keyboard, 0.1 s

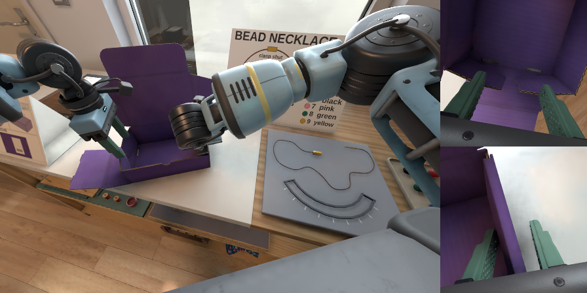R -50 382 348, 4 83 55, 98 -15 15, 40. L -267 318 287, 11 99 1, 23 -1 -97, 66. Base. Head -13 49. Camera 1229, 0 76 65, 100 0 0

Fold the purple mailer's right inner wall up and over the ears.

R> x1
